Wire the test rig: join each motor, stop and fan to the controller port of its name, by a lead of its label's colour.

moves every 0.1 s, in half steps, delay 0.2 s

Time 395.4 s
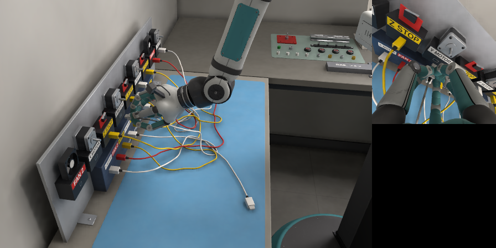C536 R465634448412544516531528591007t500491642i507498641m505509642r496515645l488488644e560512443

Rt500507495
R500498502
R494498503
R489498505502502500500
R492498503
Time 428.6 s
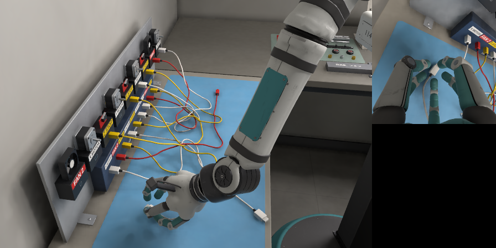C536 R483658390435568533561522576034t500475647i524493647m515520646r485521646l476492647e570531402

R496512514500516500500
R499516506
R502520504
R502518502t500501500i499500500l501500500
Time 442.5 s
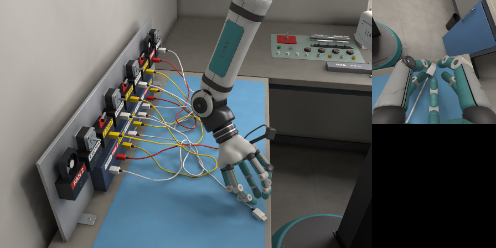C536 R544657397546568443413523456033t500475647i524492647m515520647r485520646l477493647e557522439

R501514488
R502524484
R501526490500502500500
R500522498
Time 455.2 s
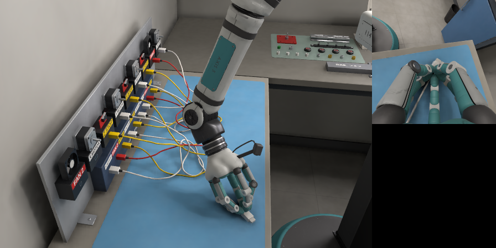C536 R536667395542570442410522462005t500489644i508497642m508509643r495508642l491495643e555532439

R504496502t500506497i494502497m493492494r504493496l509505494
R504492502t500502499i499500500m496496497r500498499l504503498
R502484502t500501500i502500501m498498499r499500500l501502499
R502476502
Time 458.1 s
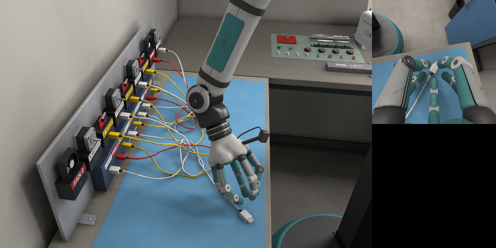C536 R536657397539576447409521463034t500475647i523492646m515520646r485520647l477492647e558519438

R500514484
R501518492
R502522498
R502520502
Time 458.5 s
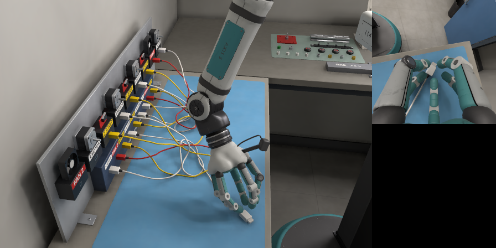C536 R536661393538576447409520464034t500475647i523492646m515520646r485520647l477492647e557523435

R502516504t500502500i499501500m499499500r501498500l502501500
R500510504t500506500i496502500m498497500r503495500l505502500
R500508504
R502508504t500506500i495501500m497496500r502496500l504502500
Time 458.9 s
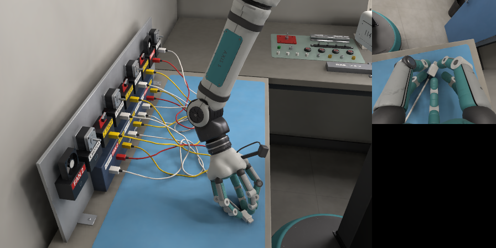C536 R536665393538576447409520464032t500476647i523493647m514520646r487519646l478492646e557526435

R502506504i495501500m497496500r501497500l503502500
R502506504i496501500m497496500
R502504504t500504498i496502498m498497498r500496499l502503499
Rt500501500i499501500m499498500r497499501l498502501
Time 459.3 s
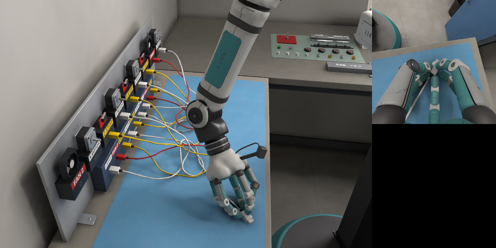C536 R535666393538576447409520464018t500483647i517494647m511515647r493514645l486493645e556527436

R502502502r496500502l497503502
Rm500500501r495500502l496503502
Rr494501502l495503502
Rl494503503
Rr493501503l493503503
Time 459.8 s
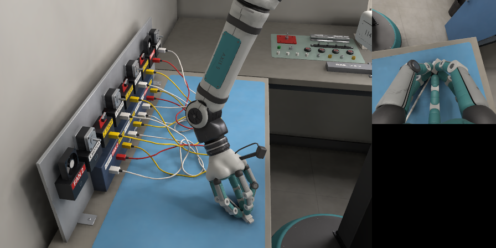C536 R535666394538576447409520464015t500484647i516495647m510513646r494513645l488493645e556527436

R502502502498500498500t500502500i498500500m499499500r495499502l497503502
R502500502493502495500t500504498i495501498m497497498r499497499l501503499
R502500504489502493500t500509495i487504493m492490493r504491494l509506494
R502498504489502493500t500506497i492503496m495493496r503493497l507504497
R502496504491502493500m497496498r502495498l505503498
hold
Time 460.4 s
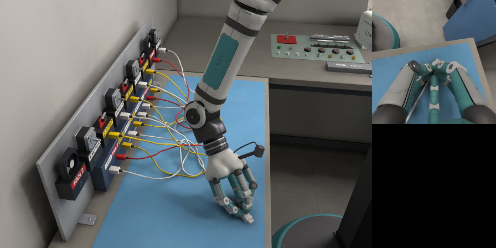C536 R535666394540572443409521464009t500487645i511496645m507510645r493511645l488495645e555530438

Ri497501498l505502497
R502496502498500500500r502495497
R502492502
R502486502
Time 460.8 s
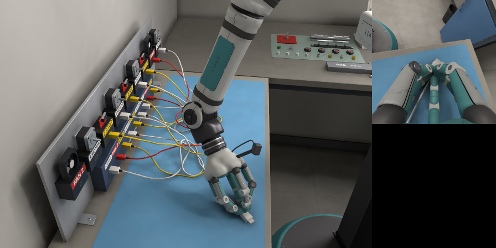C536 R535666394541569440410523464008t500488645i510497644m507510645r494510645l489496645e555532439

R502480500i496501498
R502478500
R502478502
R502482502
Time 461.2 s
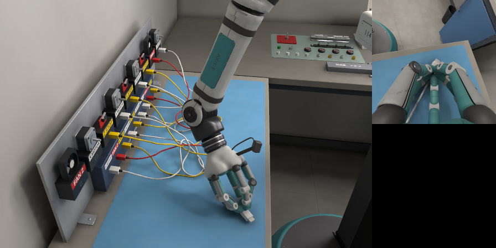C536 R535663394541568440410523464007t500488645i510497644m507509645r494510645l489496645e555529439

R502488502
R502492502
R502496502
hold
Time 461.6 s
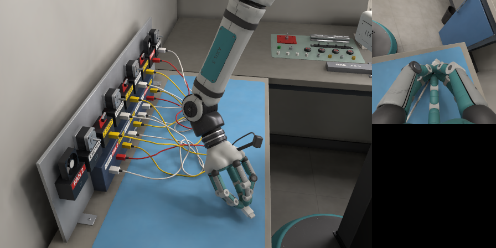C536 R535660394541568440410523463007t500488645i510497644m507509645r494510645l489496645e556527439

hold
R486482496496510502500
R473466491492522503500
R465462490488534503500
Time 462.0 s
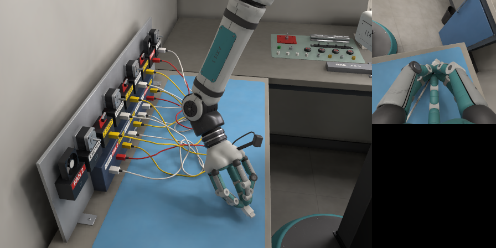C536 R535660394541568439409523464007t500488645i510497644m507509645r494510645l489496645e556527439

R462464494486542502500
R462466496488548503500
R462468498488552503500
R462470502490554503500
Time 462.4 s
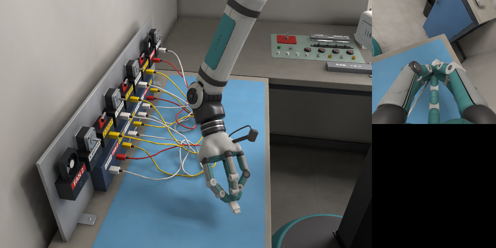C536 R525651391518562424402518492007t500488645i510497644m507509645r494510645l489496645e557520444

R463474504492556501500
R461476504494556501500
R461478504498556504500
R461478504502554504500
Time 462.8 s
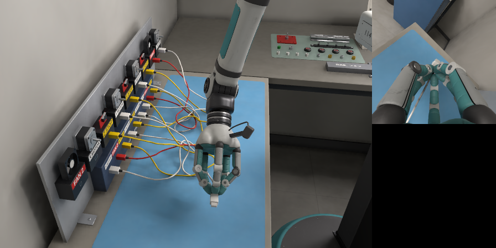C536 R517646391488558419405518526007t500488645i510497644m507509645r494510645l489496645e558515445

R461478506504554504500
R459480507504554504500
R459480507506552505500
R459482505508550503500
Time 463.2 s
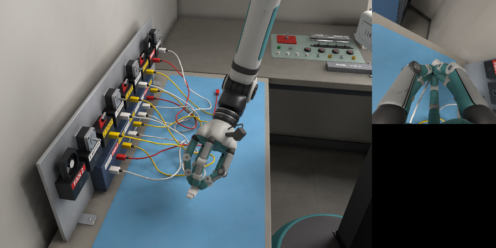C536 R507642392456558431423515562007t500488645i510497644m507509645r494510645l489496645e562508441

R457482507506550503500
R455484507506550503500
R453484507504550502500
R453484509502550502500
